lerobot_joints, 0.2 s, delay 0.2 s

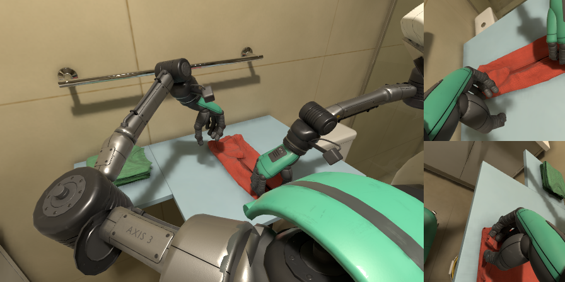R joints 100 44 -97 131 -102 57 -161, 336 0 22, -3 -13 -99, 31 94 -14, 24, tips 15 27 125, 21 66 126, 4 66 125, -13 67 122, -27 69 109. L joints 83 40 -61 92 94 -81 -27, 523 94 113, -2 9 -100, -25 96 9, 39, tips 14 -20 124, 21 -74 125, 4 -74 125, -13 -75 122, -28 -77 109. Torso joints 239. Base. Camera 7 336 467, 76 -37 -54, -44 -90 0
{"right_j1.pos": 99.7, "right_j2.pos": 43.7, "right_j3.pos": -97.4, "right_j4.pos": 131.0, "right_j5.pos": -102.5, "right_j6.pos": 56.9, "right_j7.pos": -161.1, "right_grip.pos": 25, "right_thumb_x.pos": 14.9, "right_thumb_y.pos": 27.2, "right_thumb_z.pos": 124.7, "right_index_x.pos": 21.2, "right_index_y.pos": 66.0, "right_index_z.pos": 125.6, "right_middle_x.pos": 3.9, "right_middle_y.pos": 66.2, "right_middle_z.pos": 125.2, "right_ring_x.pos": -12.6, "right_ring_y.pos": 66.8, "right_ring_z.pos": 121.8, "right_little_x.pos": -27.3, "right_little_y.pos": 68.8, "right_little_z.pos": 109.4, "left_j1.pos": 83.3, "left_j2.pos": 40.3, "left_j3.pos": -61.3, "left_j4.pos": 92.1, "left_j5.pos": 94.0, "left_j6.pos": -81.0, "left_j7.pos": -26.9, "left_grip.pos": 41, "left_thumb_x.pos": 14.4, "left_thumb_y.pos": -19.7, "left_thumb_z.pos": 124.1, "left_index_x.pos": 20.9, "left_index_y.pos": -74.4, "left_index_z.pos": 125.2, "left_middle_x.pos": 3.8, "left_middle_y.pos": -73.9, "left_middle_z.pos": 124.8, "left_ring_x.pos": -12.7, "left_ring_y.pos": -74.7, "left_ring_z.pos": 122.0, "left_little_x.pos": -27.9, "left_little_y.pos": -77.0, "left_little_z.pos": 109.5, "t1.pos": 239.4, "forward.pos": 0.0, "left.pos": 0.0, "turn_left.pos": 0.0}

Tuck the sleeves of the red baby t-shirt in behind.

{"right_j1.pos": 98.8, "right_j2.pos": 43.9, "right_j3.pos": -98.2, "right_j4.pos": 130.9, "right_j5.pos": -103.8, "right_j6.pos": 56.2, "right_j7.pos": -161.1, "right_grip.pos": 25, "right_thumb_x.pos": 15.0, "right_thumb_y.pos": 26.7, "right_thumb_z.pos": 124.7, "right_index_x.pos": 21.2, "right_index_y.pos": 66.1, "right_index_z.pos": 125.6, "right_middle_x.pos": 3.8, "right_middle_y.pos": 65.9, "right_middle_z.pos": 125.2, "right_ring_x.pos": -12.6, "right_ring_y.pos": 66.9, "right_ring_z.pos": 121.8, "right_little_x.pos": -27.0, "right_little_y.pos": 69.3, "right_little_z.pos": 109.4, "left_j1.pos": 83.3, "left_j2.pos": 40.2, "left_j3.pos": -61.3, "left_j4.pos": 92.0, "left_j5.pos": 94.0, "left_j6.pos": -81.0, "left_j7.pos": -27.0, "left_grip.pos": 41, "left_thumb_x.pos": 14.6, "left_thumb_y.pos": -19.4, "left_thumb_z.pos": 124.1, "left_index_x.pos": 20.8, "left_index_y.pos": -74.5, "left_index_z.pos": 125.2, "left_middle_x.pos": 3.8, "left_middle_y.pos": -74.0, "left_middle_z.pos": 124.7, "left_ring_x.pos": -12.7, "left_ring_y.pos": -74.8, "left_ring_z.pos": 122.0, "left_little_x.pos": -27.0, "left_little_y.pos": -76.6, "left_little_z.pos": 108.7, "t1.pos": 239.4, "forward.pos": 0.1, "left.pos": 0.2, "turn_left.pos": 0.0}
